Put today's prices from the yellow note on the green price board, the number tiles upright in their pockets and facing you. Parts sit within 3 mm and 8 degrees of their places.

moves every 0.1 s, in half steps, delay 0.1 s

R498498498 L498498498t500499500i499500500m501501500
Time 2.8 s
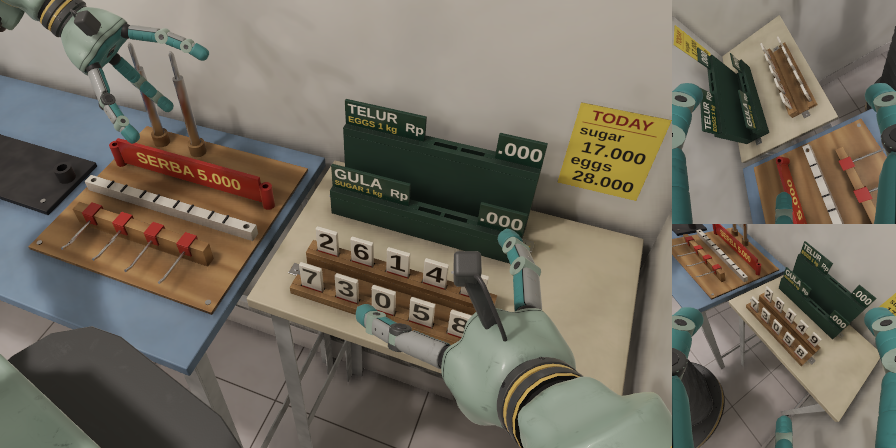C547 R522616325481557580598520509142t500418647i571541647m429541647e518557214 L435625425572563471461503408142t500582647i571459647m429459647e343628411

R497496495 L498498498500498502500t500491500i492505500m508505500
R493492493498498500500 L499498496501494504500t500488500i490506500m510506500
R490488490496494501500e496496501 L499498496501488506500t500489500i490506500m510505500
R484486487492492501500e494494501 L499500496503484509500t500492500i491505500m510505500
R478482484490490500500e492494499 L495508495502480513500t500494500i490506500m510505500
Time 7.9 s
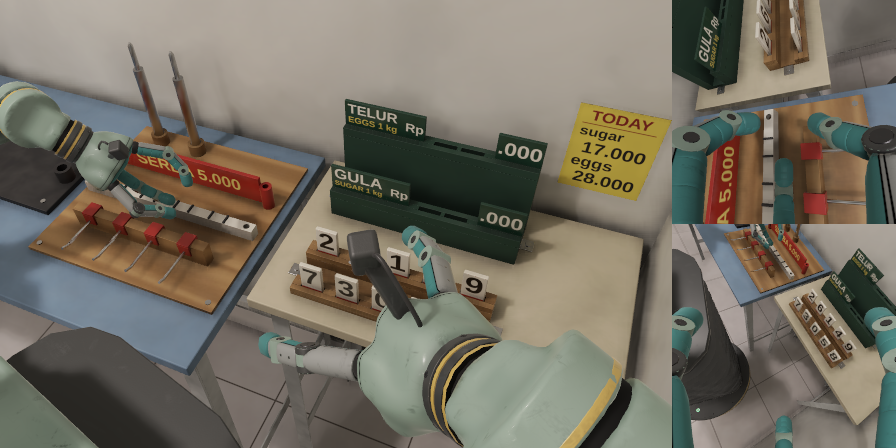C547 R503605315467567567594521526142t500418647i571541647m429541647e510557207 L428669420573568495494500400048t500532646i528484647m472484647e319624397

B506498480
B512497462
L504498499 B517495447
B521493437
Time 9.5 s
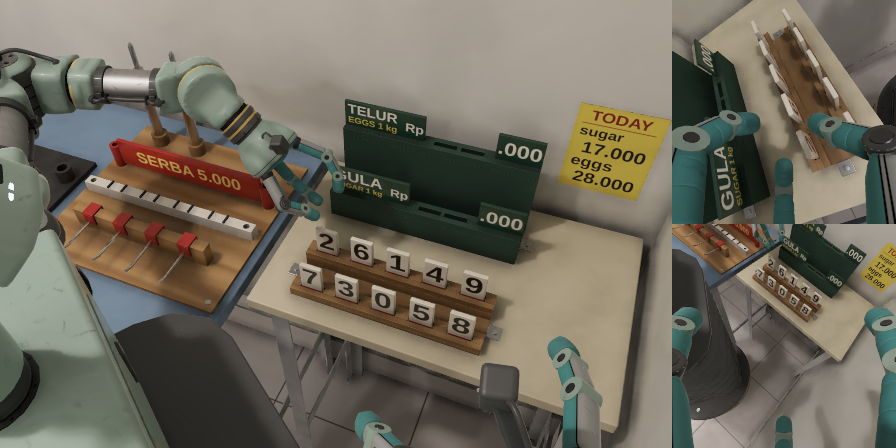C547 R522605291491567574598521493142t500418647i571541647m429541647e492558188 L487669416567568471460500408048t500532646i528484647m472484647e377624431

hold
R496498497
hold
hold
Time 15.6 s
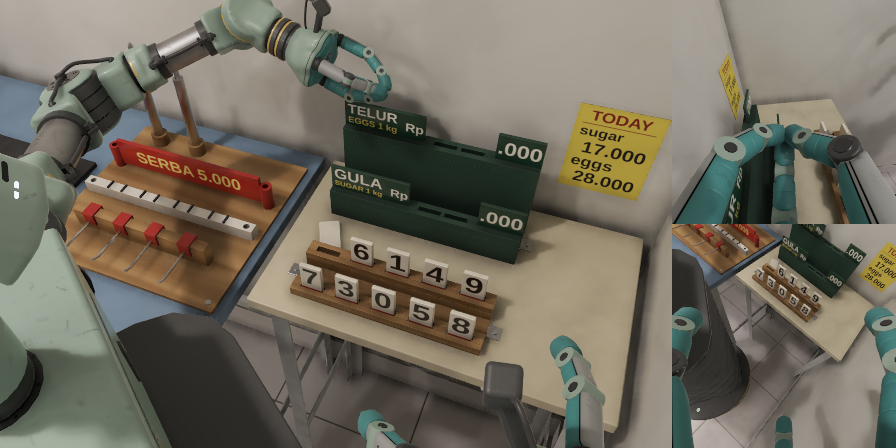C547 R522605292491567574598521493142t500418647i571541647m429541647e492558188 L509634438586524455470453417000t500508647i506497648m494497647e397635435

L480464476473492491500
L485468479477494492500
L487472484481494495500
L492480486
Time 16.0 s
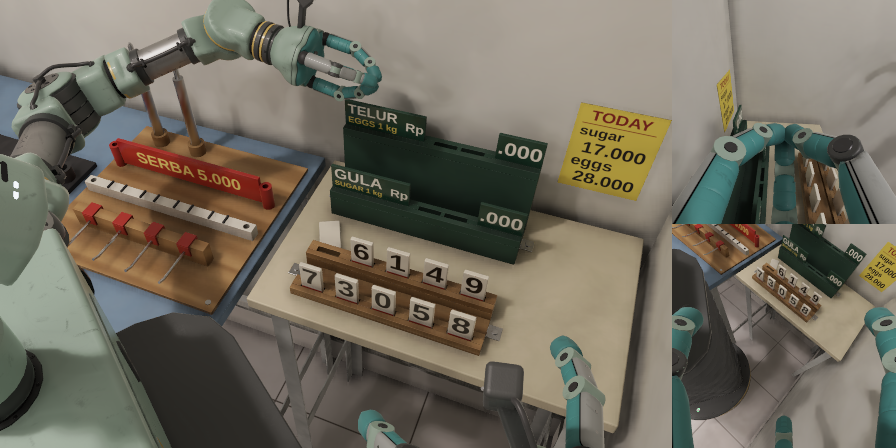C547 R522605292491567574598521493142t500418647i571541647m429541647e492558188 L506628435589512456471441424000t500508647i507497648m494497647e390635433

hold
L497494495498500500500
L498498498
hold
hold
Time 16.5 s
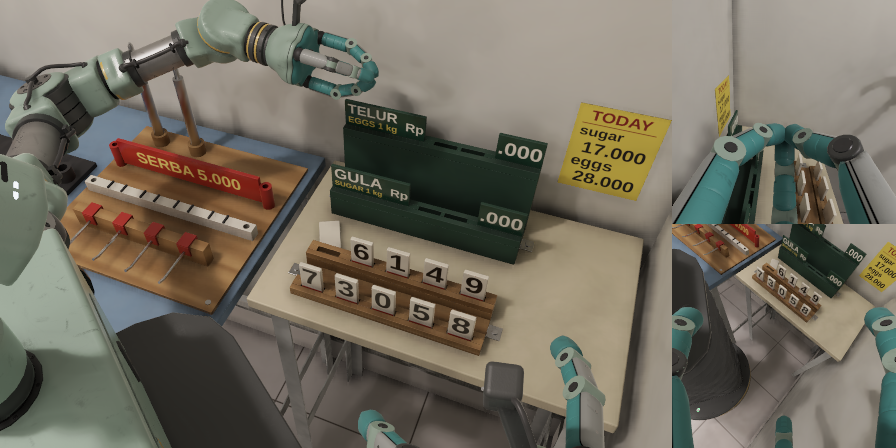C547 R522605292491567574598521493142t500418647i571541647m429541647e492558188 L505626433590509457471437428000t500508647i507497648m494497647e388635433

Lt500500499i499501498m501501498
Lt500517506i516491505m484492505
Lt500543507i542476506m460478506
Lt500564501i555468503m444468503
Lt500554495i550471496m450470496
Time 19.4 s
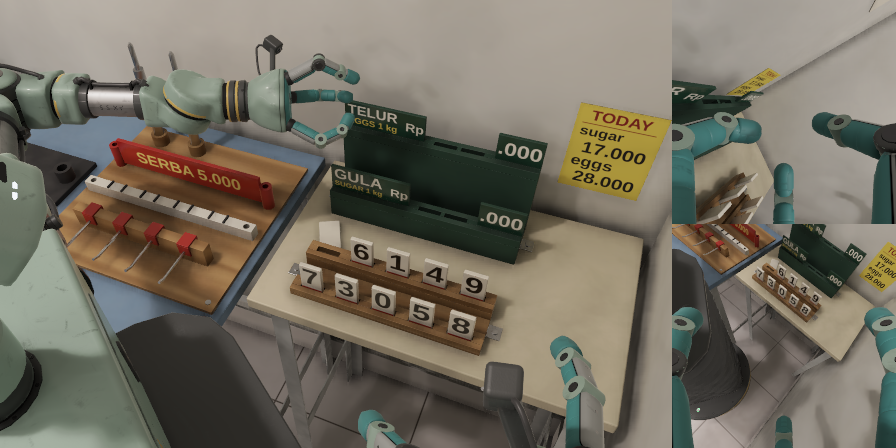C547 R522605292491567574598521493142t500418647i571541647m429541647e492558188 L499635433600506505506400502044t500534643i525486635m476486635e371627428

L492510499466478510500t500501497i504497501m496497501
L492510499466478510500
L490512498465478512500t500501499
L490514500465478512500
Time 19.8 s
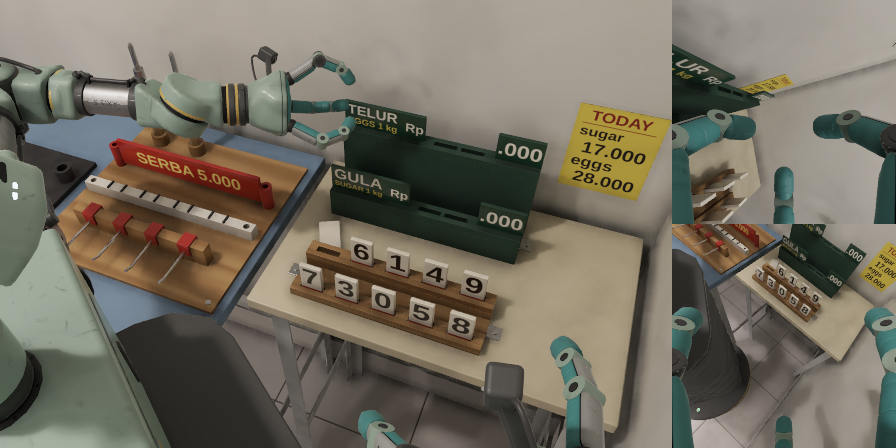C547 R522605292491567574598521493142t500418647i571541647m429541647e492558188 L499637434598514515510404524054t500535637i530482637m470482637e371625428

L488516500465478512500
L488520500465478512500
L488522500463478514500
L488522500463478514500
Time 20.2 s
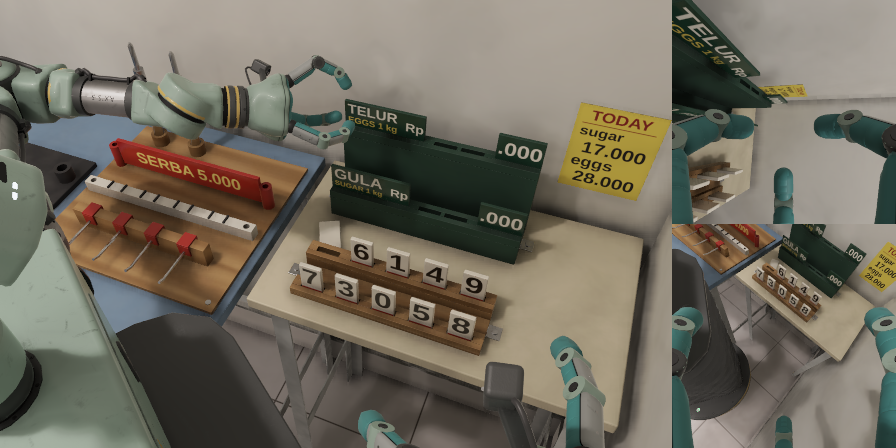C547 R522605292491567574598521493142t500418647i571541647m429541647e492558188 L497641434594525524512412545055t500536637i531482637m469482637e372625429

L488526500463476516500
L486528500465476516500
L486528500465476516500
L486528500466476519500
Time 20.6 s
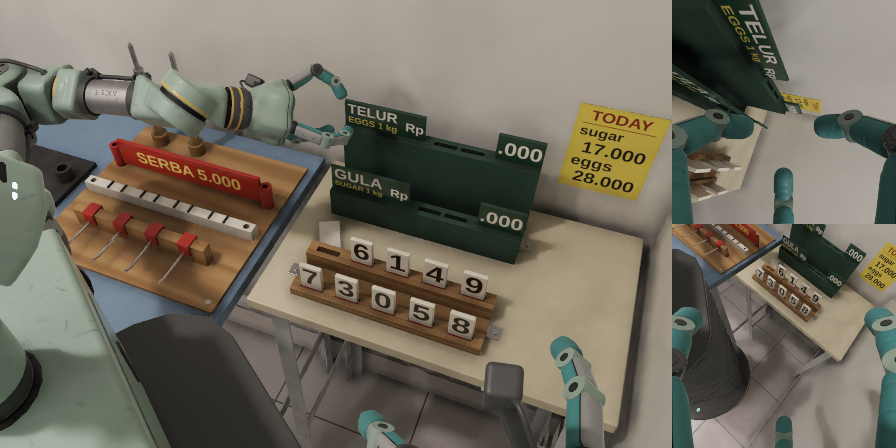C547 R522605292491567574598521493142t500418647i571541647m429541647e492558188 L495646435587539529512425565055t500536637i531482637m469482637e375627430

L488530498466478519500
L488532498466478521500
L490532498466478521500
L490530498468478523500
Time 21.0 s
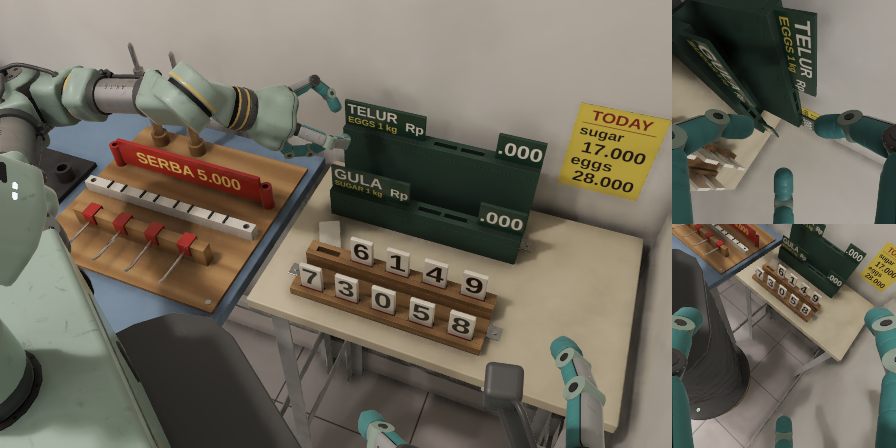C547 R522605292491567574598521493142t500418647i571541647m429541647e492558188 L493652435578554531509441580056t500536637i531482637m469482637e379630431

L490530496470478523500
L490530496469478525500
L490530496471478526500
L490530496471480526500
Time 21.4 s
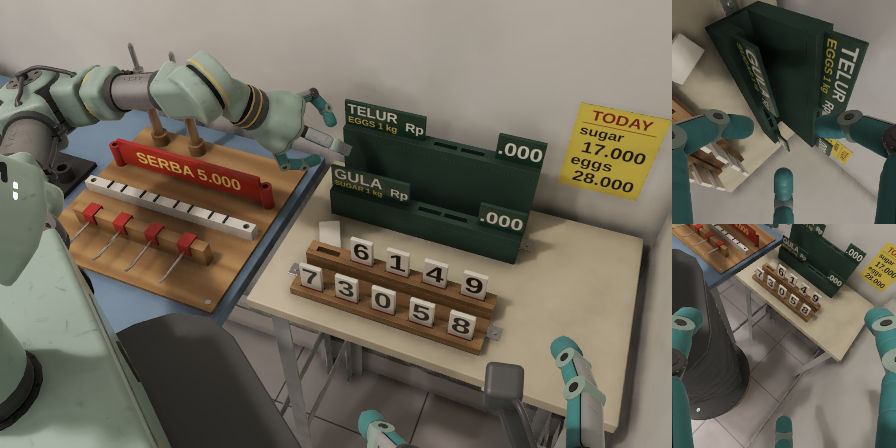C547 R522605292491567574598521493142t500418647i571541647m429541647e492558188 L491658435565570529505458591056t500536637i531482637m469482637e386633433

L492528497471480528500
L492526497473480530500
L495522495472480532500
L495520495474480534500
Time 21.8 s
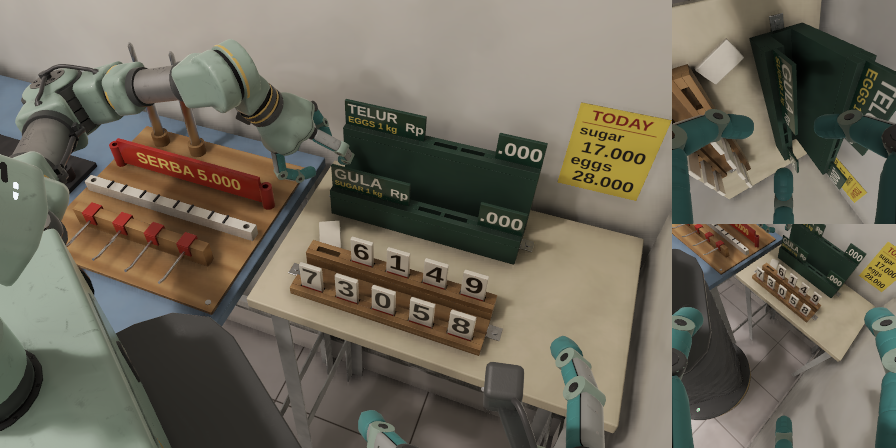C547 R522605292491567574598521493142t500418647i571541647m429541647e492558188 L489664434550584522499475597056t500536637i531482637m469482637e394634434

L495518495476480536500
L494516497476480536500
L494514497478480537500
L496512499478480537500
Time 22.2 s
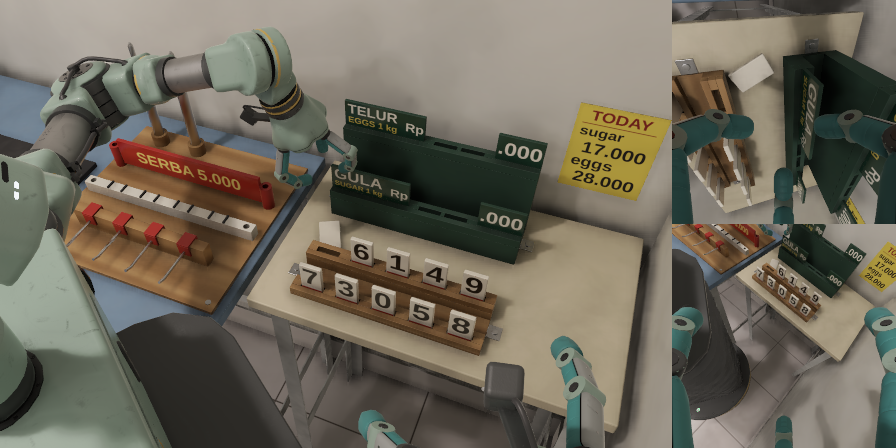C547 R523605292491567574598521493142t500418647i571541647m429541647e492558188 L488668433529595513491489599056t500536637i531482637m469482637e404632436

L496508501479482537500
L497504504482482535500
L497514504487486528500
L498534502
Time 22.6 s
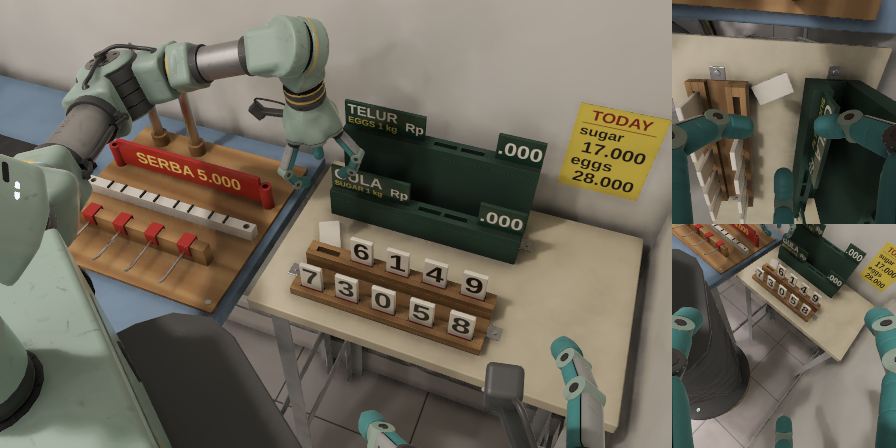C547 R523605292491567574598521493142t500418647i571541647m429541647e492558188 L487670433507600503481498598056t500536637i531482637m469482637e415628437

L498556500
L496570497e504554490
L498574498e500554490
L498572498e498550489
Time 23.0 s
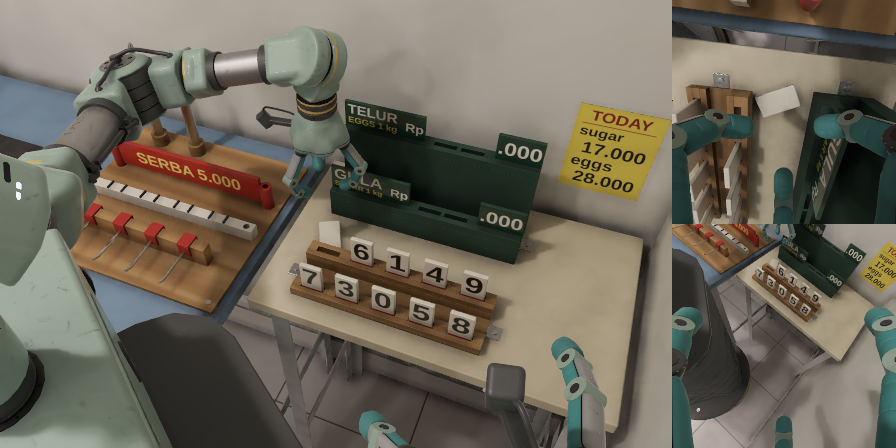C547 R523605292491567574598521493142t500418647i571541647m429541647e492558187 L487678434499600500477500597056t500536637i531482637m469482637e417631436

L498564500e500542490
L498554500
L498544500
L498534500
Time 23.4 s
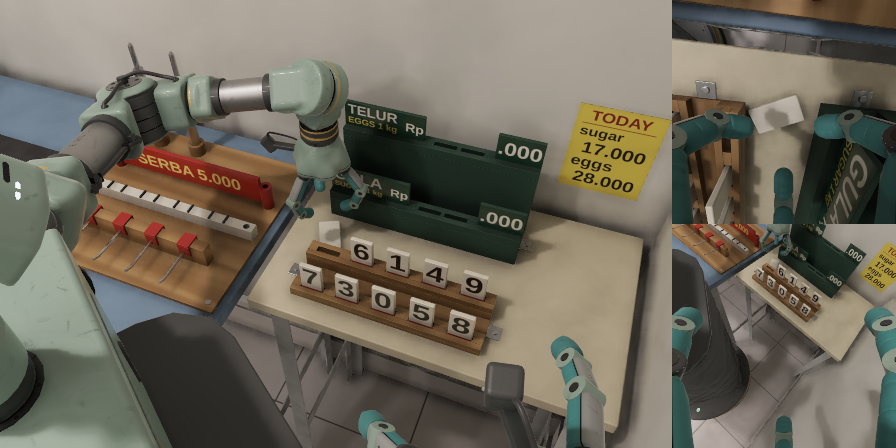C547 R523605292491567574598521493142t500418647i571541647m429541647e492558187 L487690434499600500478500597056t500536637i531482637m469482637e417639434

L498524500
L498512498
hold
hold
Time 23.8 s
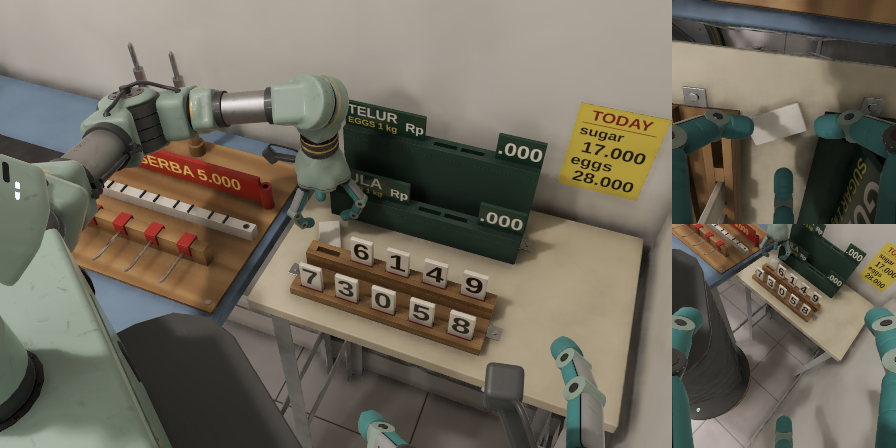C547 R522605292491567574598521493142t500418647i571541647m429541647e492558187 L487696434500600500477500597056t500536637i531482637m469482637e416642434

hold
L498500498
L498504498500502500500
L501510496500504500500
L501512496500506500500
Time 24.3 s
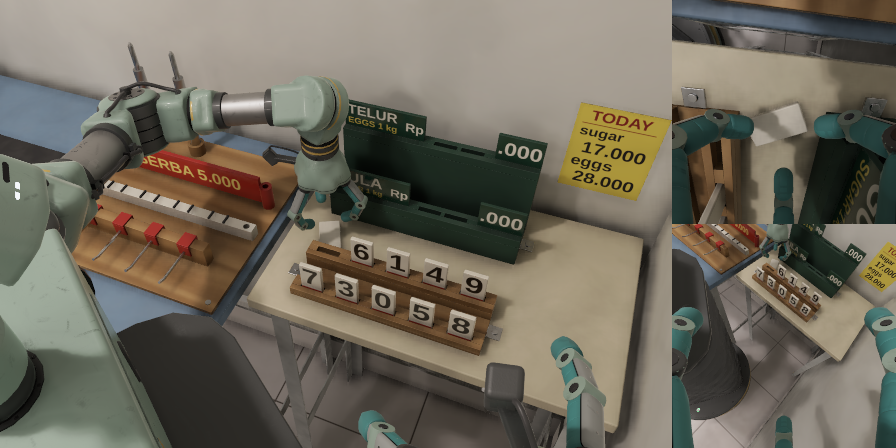C547 R523605292491567574598521493142t500418647i571541647m429541647e492558187 L487696433500600500478500598056t500536637i531482637m469482637e416643434

L501512496
L499512496500504500500
L499510496500504500500
L499510496500504500500
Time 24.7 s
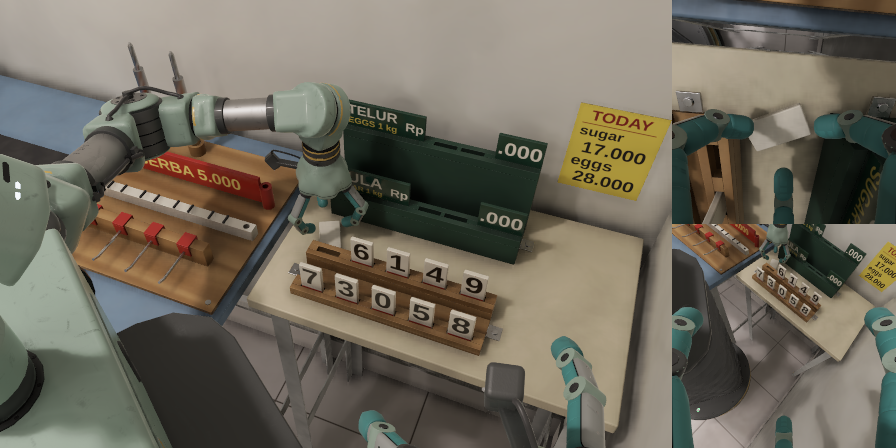C547 R523605292491567574598521493142t500418647i571541647m429541647e492558187 L487699433499600500481500598056t500536637i531482637m469482637e417644433

L501510496500504500500
L498512498
L498512500
L498512500
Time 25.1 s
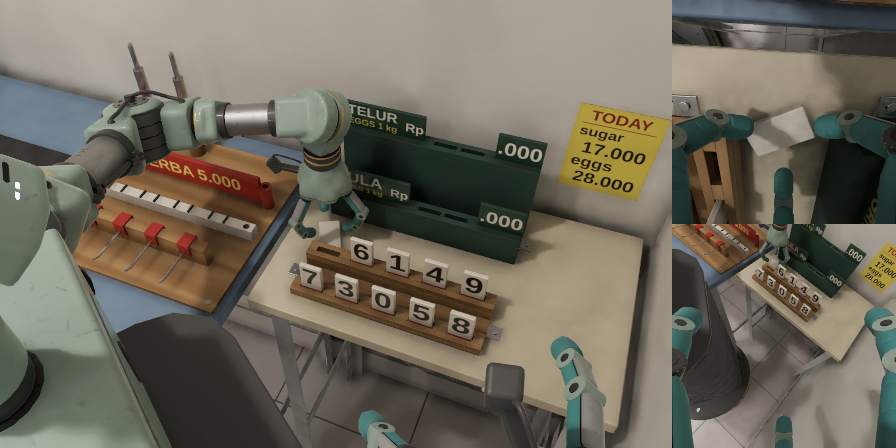C547 R523605292491567574598521493142t500418647i571541647m429541647e492558187 L487701432499600500483500599056t500536637i531482637m469482637e417646433

L498512498
L498512498
L498512498
L498510500
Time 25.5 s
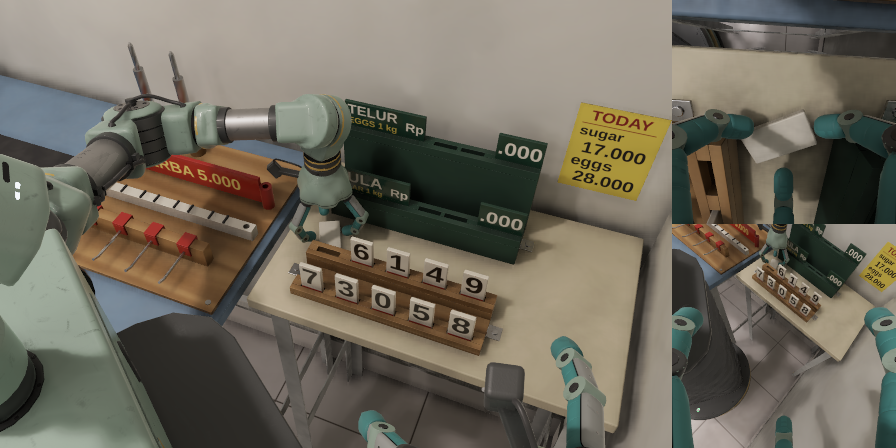C547 R523605292491567574598521493142t500418647i571541647m429541647e492558187 L487704432499600500483500599056t500536637i531482637m469482637e417647432

L498510500
L498510500
L500508498
L500508498
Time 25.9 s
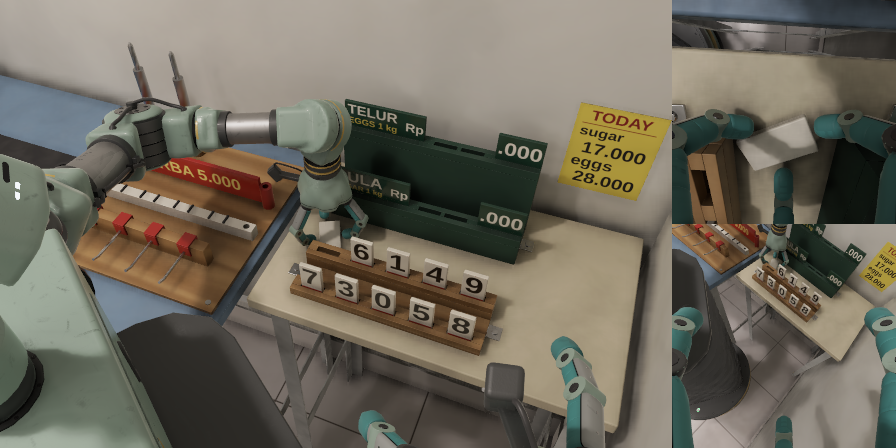C547 R523605292491567574598521493142t500418647i571541647m429541647e492558187 L487706433499600500483500599056t500536637i531482637m469482637e417648432

L500506498
L498506500
L498506500
L498508500
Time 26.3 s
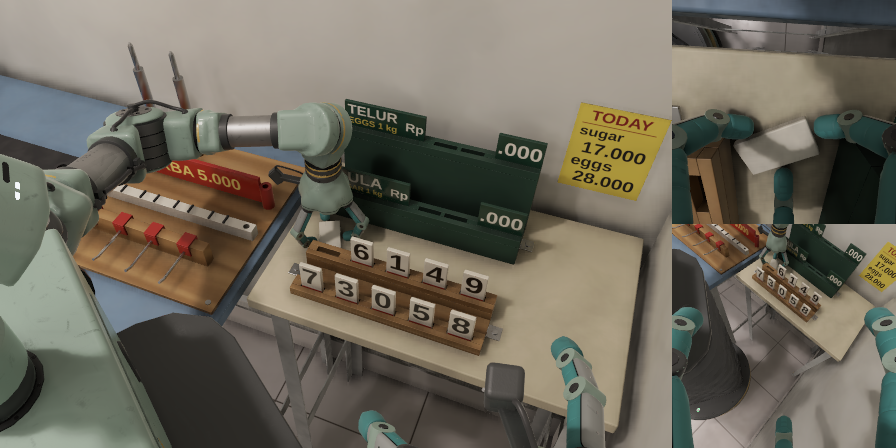C547 R523605292491567574598521493142t500418647i571541647m429541647e492558188 L487707433500600500483500599055t500536637i531482637m469482637e417649431

L498498500
Lm499501501
hold
hold
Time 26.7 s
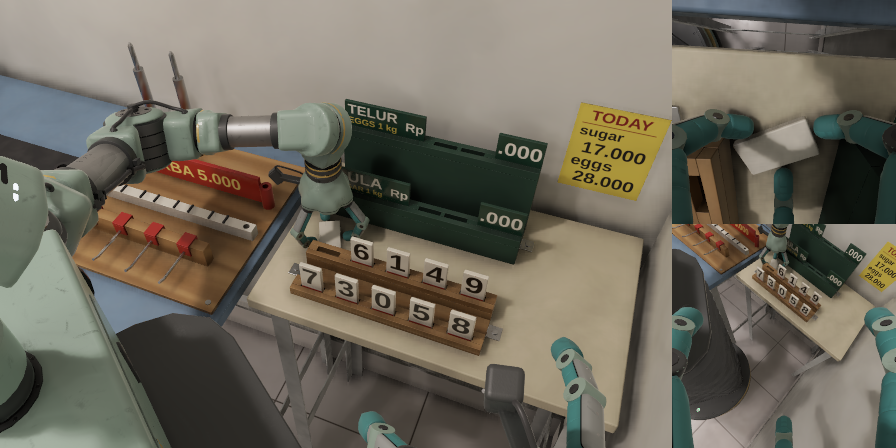C547 R523605292491567574598521493142t500418647i571541647m429541647e492558188 L487707433500600500483500599055t500535637i531482637m469482637e417649431

hold
Lt500501500
Lt500500499i498502497m501501497
Lt500495496i496503496m504502496
Lt500495496i496503496m504502496
Li496502498m504502498
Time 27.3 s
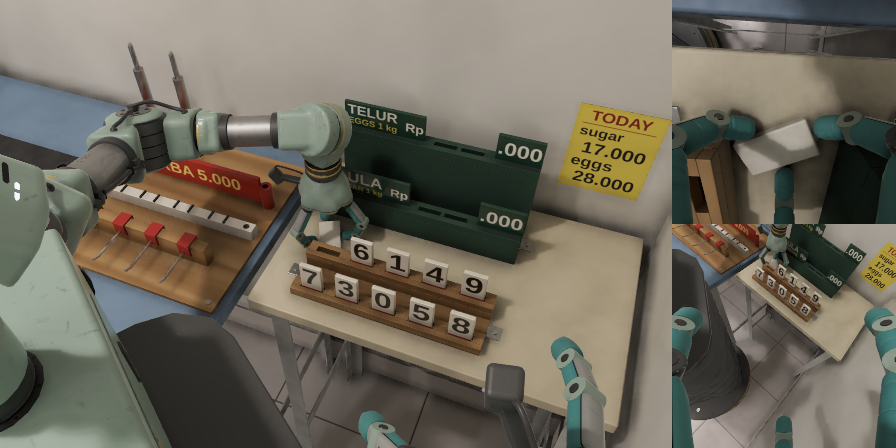C547 R523605292491567574598521493142t500418647i571541647m429541647e492558187 L487707433499600500483500599052t500535636i529483635m471483635e417649431

L498496498i496502499m504502499
Lt500499500i495503500
Lt500498500i495503500m505503500
Lt500497500i500500499m501500500
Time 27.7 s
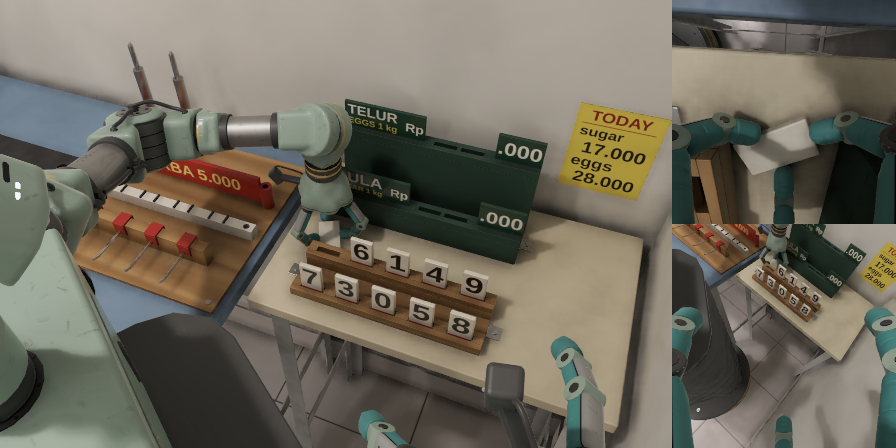C547 R523605292491567574598521493142t500418647i571541647m429541647e492558187 L487707433499600500483500599043t500531633i525486633m475485633e417649431

Lt500500499i497501498m503502498
Lt500498499i494503496m506503496
Lt500497499i491504496m509505495
Lt500496499i491504496
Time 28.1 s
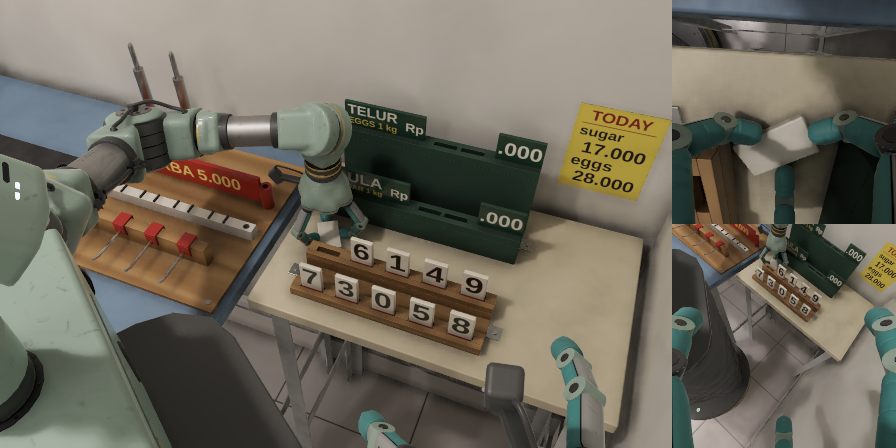C547 R523605292491567574598521493142t500418647i571541647m429541647e492558187 L487707433499600500483500599042t500530633i525486633m475487633e417649431

L498500500
Lm509503496
L498498500
L498498502i491502496
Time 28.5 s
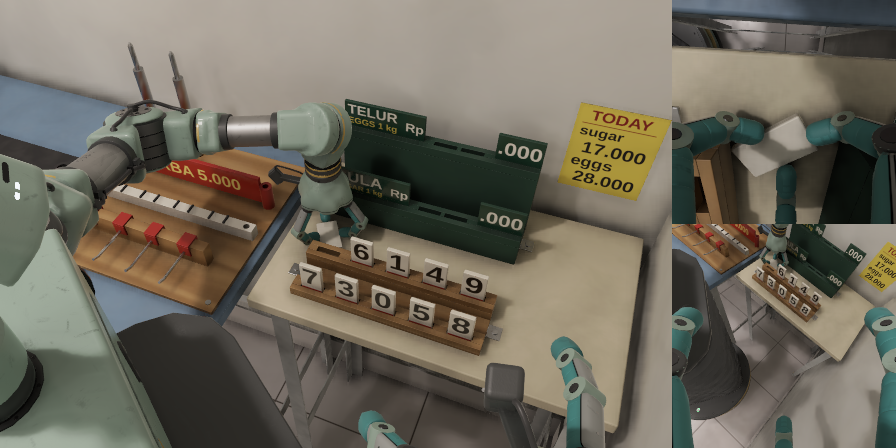C547 R522605291491567574598521493142t500418647i571541647m429541647e492558188 L487707433499600500483500599040t500529633i525488632m475488633e417649431

L497498504
L497498506m509502496
L497498506
L497498506
L497498506
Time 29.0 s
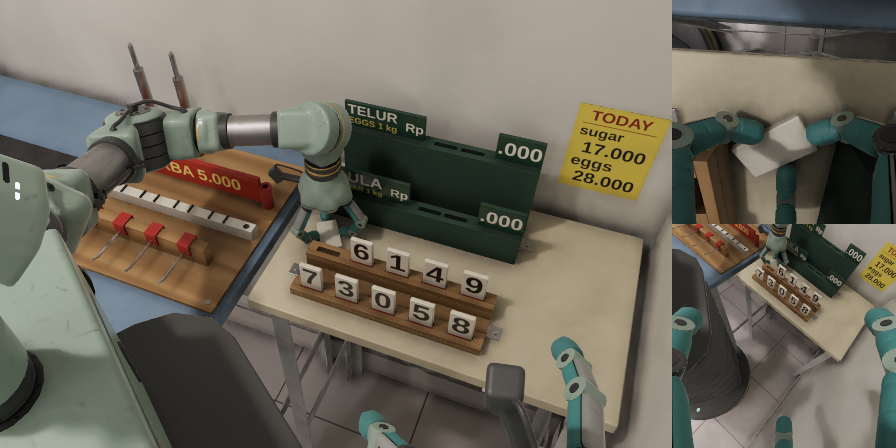C547 R523605292491567574598521493142t500418647i571541647m429541647e492558188 L487707433499600500483500599040t500529633i525488632m475488633e417649431

L497498506i491501496
L497500506m510501496
L497498506
L497498506i490501496
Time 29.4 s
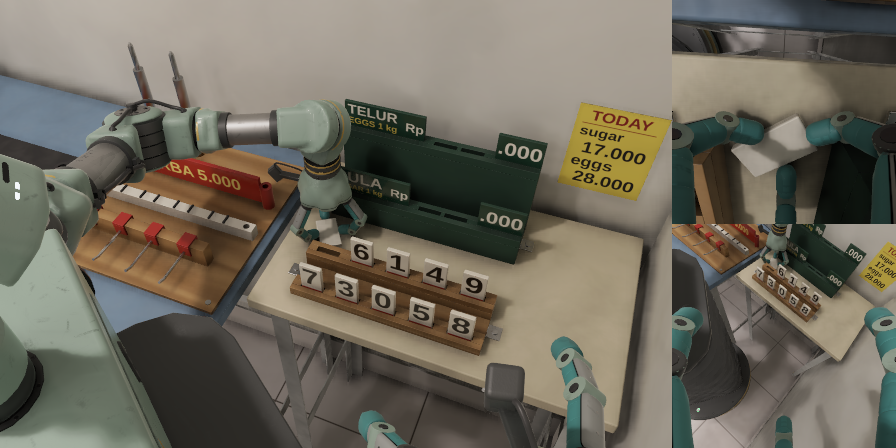C547 R523605292491567574598521493142t500418647i571541647m429541647e492558187 L487707435499600500483500599040t500528633i525488632m475488633e417649431

L497498506
L497498506
hold
L498500502t500499499
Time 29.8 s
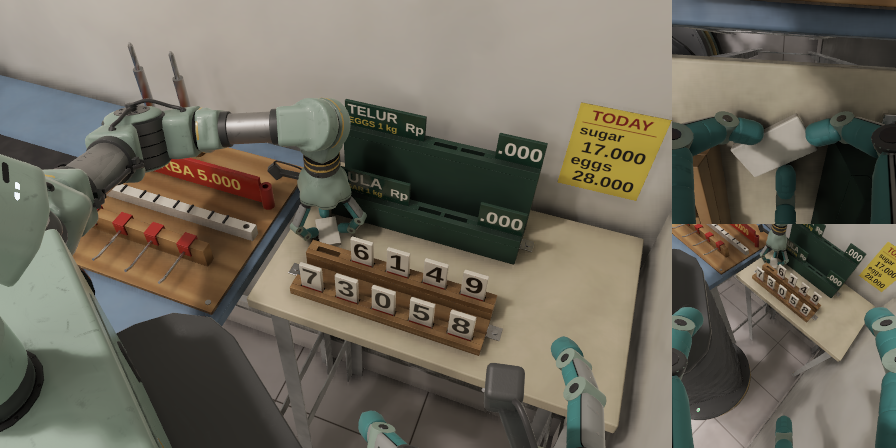C547 R523605292491567574598521493142t500418647i571541647m429541647e492558187 L486707436499600500483500599040t500528633i525487632m475487633e416649431

hold
hold
L498494500i490501496
L498490500
L498486500
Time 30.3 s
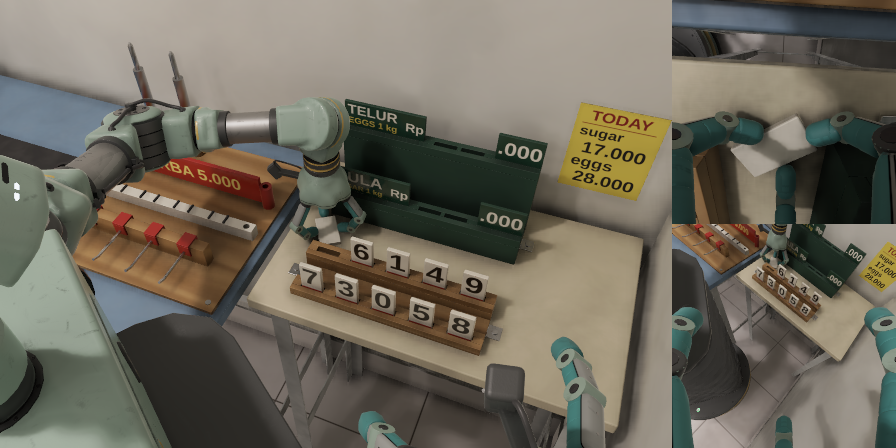C547 R523605292491567574598521493142t500418647i571541647m429541647e492558187 L486707436499600500483500599040t500528632i525487633m475487633e416649431

L498482498
L498478498
L500474500
L500474500
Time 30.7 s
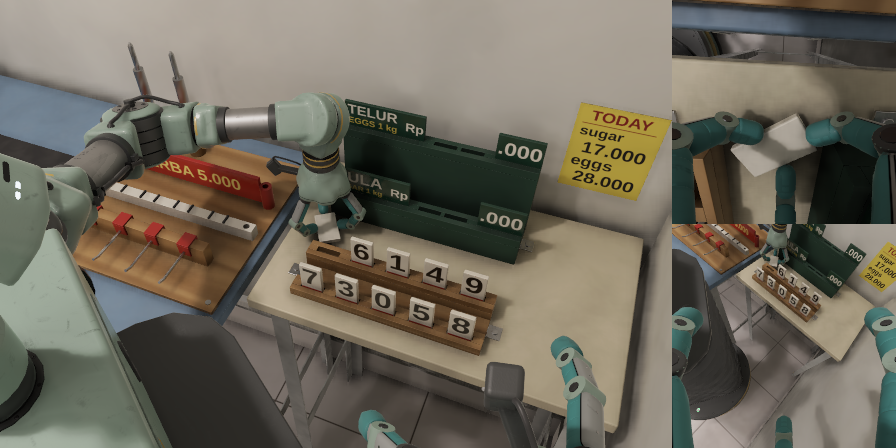C547 R523605292491567574598521493142t500418647i571541647m429541647e492558187 L486704436499600500483500599040t500528632i525487633m475487633e416647432

L498476500m510501496
L498482500
hold
Li490500496
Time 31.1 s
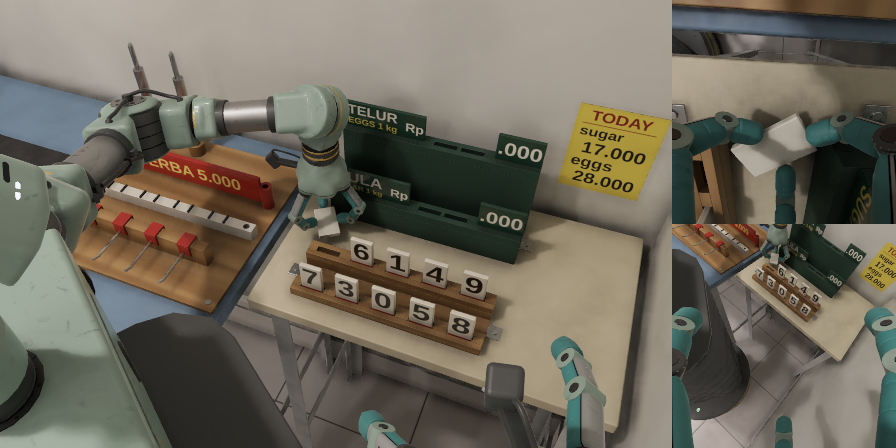C547 R523605292491567574598521493142t500418647i571541647m429541647e492558187 L486701436499600500483500599040t500528632i525487633m475487633e416645433

hold
hold
L498474498t500500501
L498450498
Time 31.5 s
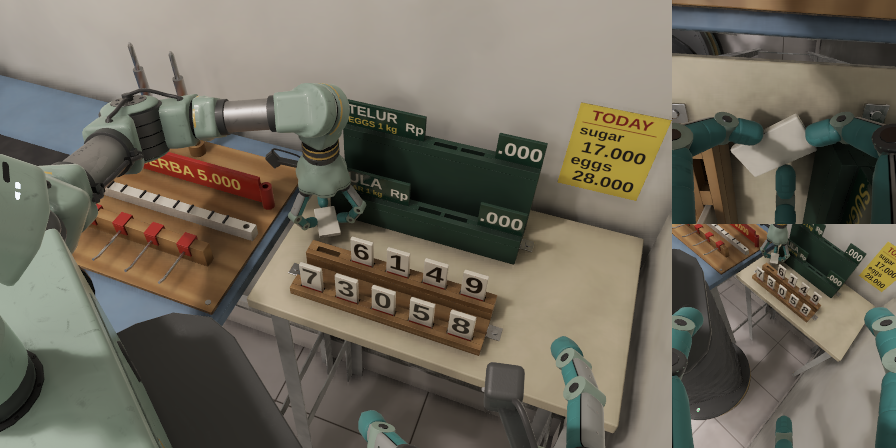C547 R523605292491567574598521493142t500418647i571541647m429541647e492558187 L486701436499600500483500599040t500528632i525487633m475487633e416645433

L498420498t500499500i492504496m509503496
L500404498t500499499
L503392494
L508392489i491502496
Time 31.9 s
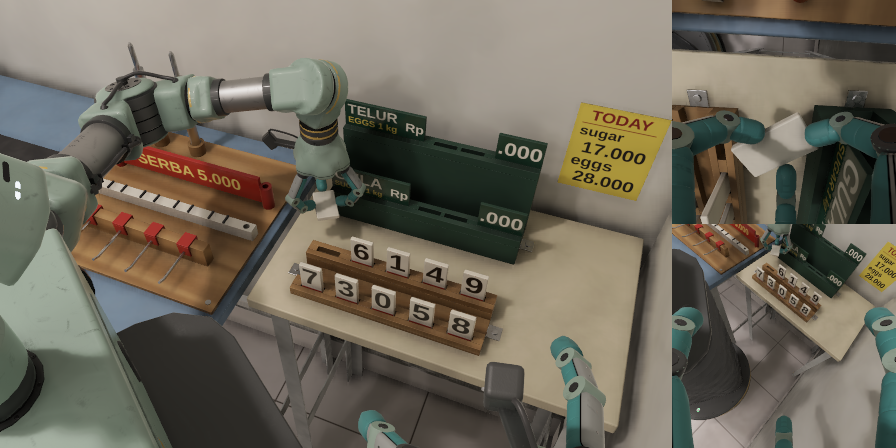C547 R522605292491567574598521493142t500418647i571541647m429541647e492558187 L487688436500600500483500599039t500527632i525489632m475488633e417639435

L521400473498500500500
L538412458492500497500
L552430442485500493500
L560446433477500492500
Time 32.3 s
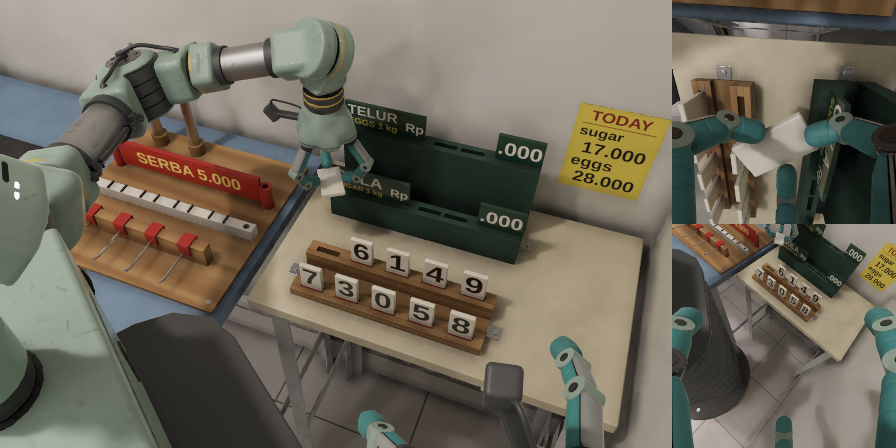C547 R522605292491567574598521493142t500418647i571541647m429541647e492558187 L491672431501600498483502598038t500527632i525489632m475488633e421628436

L565460430469500489500
L565470430464500486500e551514488
L562478433460500483500
L557486437458500483500
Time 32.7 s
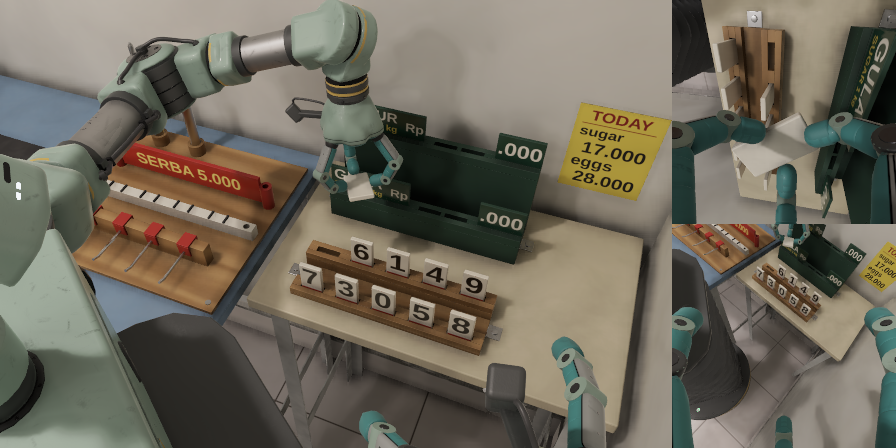C547 R523605292491567574598521493142t500418647i571541647m429541647e492558187 L502665419507598480484521596038t500527632i525489632m475488633e429626435

L554488442456500482500
L552492446456500484500
L549494450458500485500
L549496450458500483500
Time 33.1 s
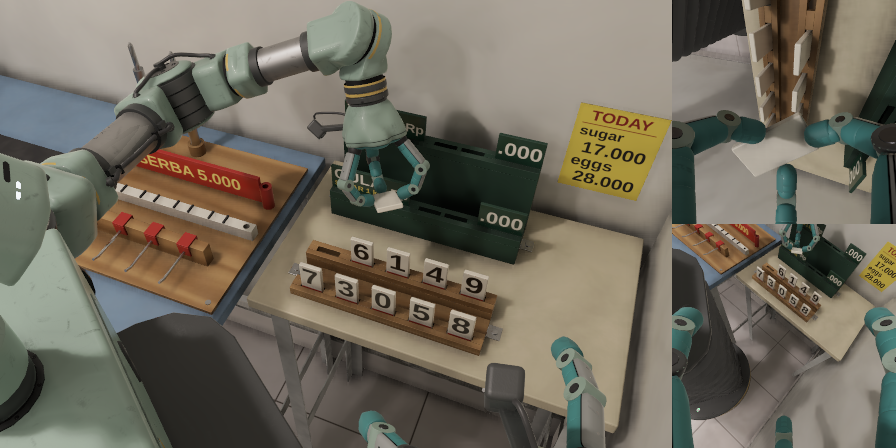C547 R523605292491567574598521493142t500418647i571541647m429541647e492558187 L512663408516589456487546588038t500527632i525489632m475488633e435632433

L549498450458500483500
L550500448456500482500
L550500448458500483500
L552502446458498483500
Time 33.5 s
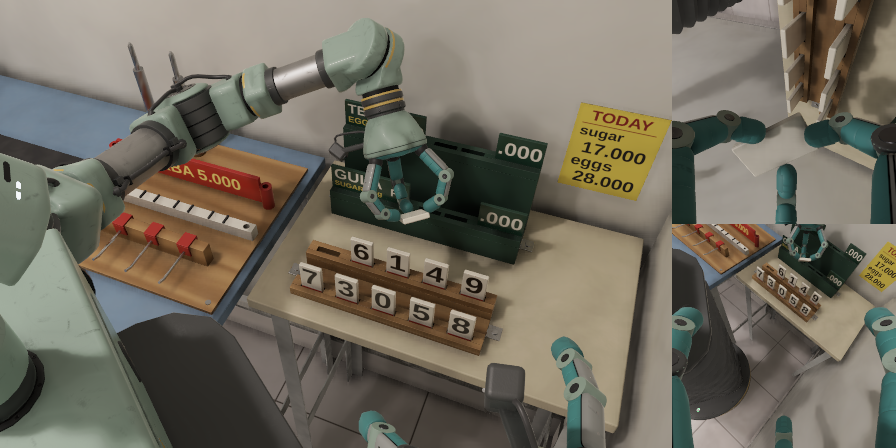C547 R523605292491567574598521493142t500418647i571541647m429541647e492558187 L521663399523573436492567574038t500527632i525489632m475488633e440639430

L557502441458498483500
L561504437458498485500
L566504432460500485500
L571506431462500485500
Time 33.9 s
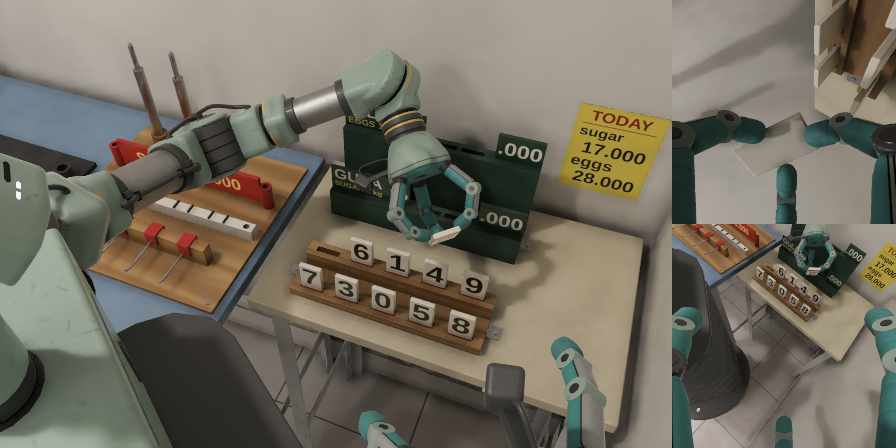C547 R523605292491567574598521493142t500418647i571541647m429541647e492558187 L532663389530553420499584555038t500527632i525489632m475488633e446648424

L568506433472500487500
L561506439479500490500
L549502452
L537502464494498497500
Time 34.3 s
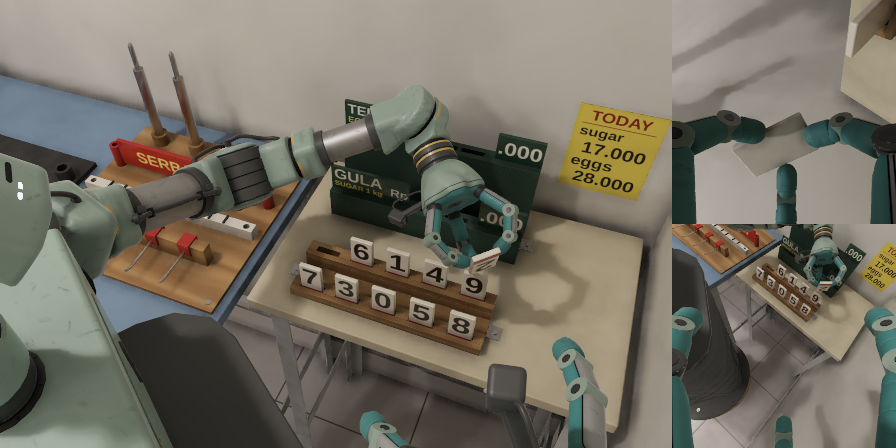C547 R523605291491567574598521493142t500418647i571541647m429541647e492558187 L543664377532536413505591540038t500527632i525489632m475488633e455655415

L520500479
L508498489
hold
hold
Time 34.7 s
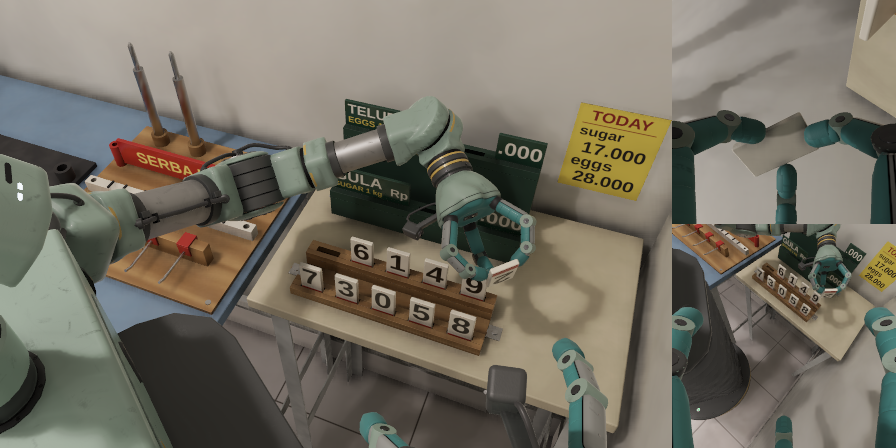C547 R523605291491567574598521493142t500418647i571541647m429541647e492558187 L548665374533535412505592539038t500527632i525489632m475488633e460657412

hold
hold
L496498501
hold
L493498503
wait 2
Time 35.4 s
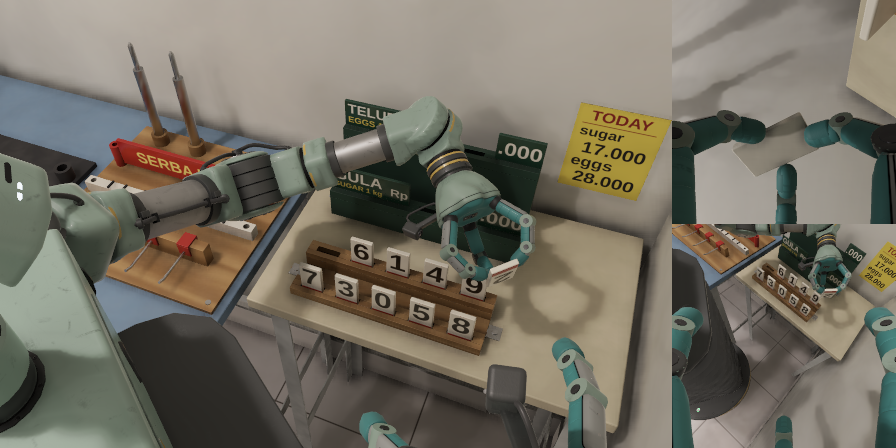C547 R523605291491567574598521493142t500418647i571541647m429541647e492558187 L547665374533535412505592539038t500527632i525489632m475488633e459657412

hold
hold
L509502495506498511500
L522506492514494523500
L531510487521490532500
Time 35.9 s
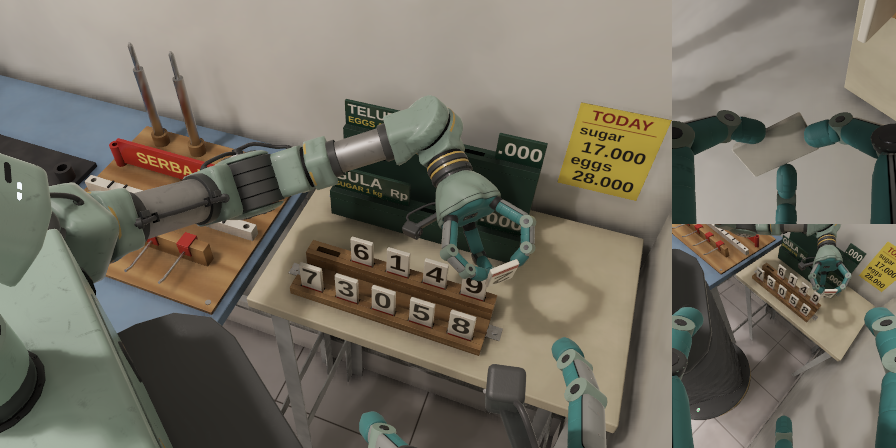C547 R523605291491567574598521493142t500418647i571541647m429541647e492558187 L548665374533537413502592540038t500527632i525489632m475488633e460656412

L531516485523486534500
L529520485525484535500
L527524484525484535500
L523526486525484535500
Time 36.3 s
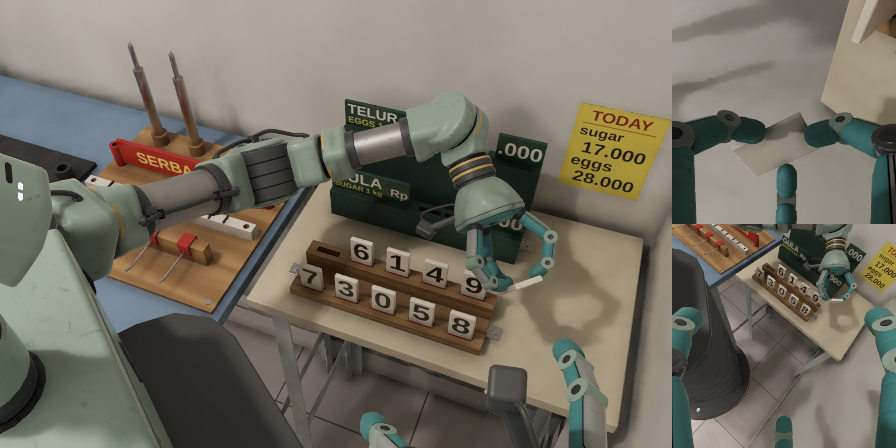C547 R523605291491566574598521493142t500418647i571541647m429541647e492558187 L554669371530555422481584551038t500527632i525489632m475488633e466650411

L521528485525482533500
L518530487525480531500
L516532487525480531500
L514532488526478529500
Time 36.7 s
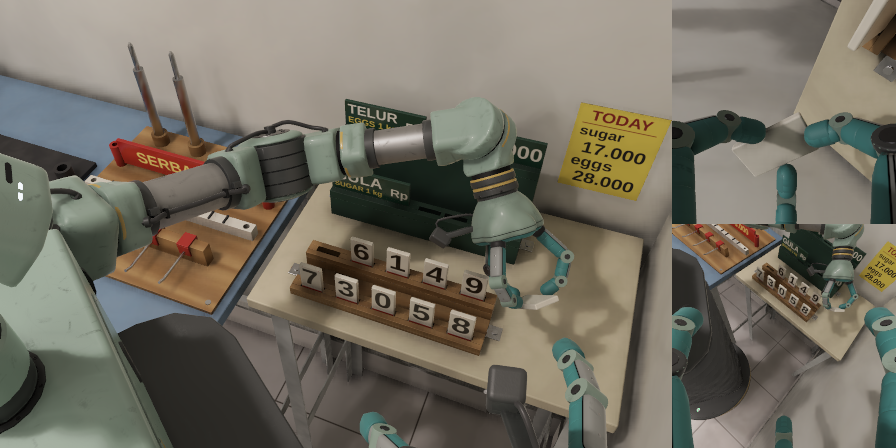C547 R523605291491567574598521493142t500418647i571541647m429541647e492558187 L558675369525571434460570559038t500527632i525489632m475488633e472644408

L512534488528478529500
L510534488528476527500
L510534490528476527500
L508536489528476525500
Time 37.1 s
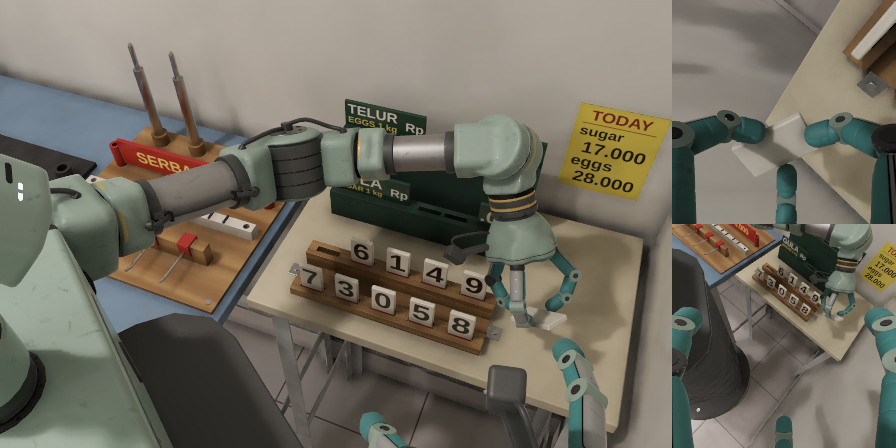C547 R523605291491567574598521493142t500418647i571541647m429541647e492558187 L560682367519584449441551562038t500527632i525489632m475488633e478639404

L508536489528476525500
L506538491529474523500
L504538490529474521500
L501538492529474519500
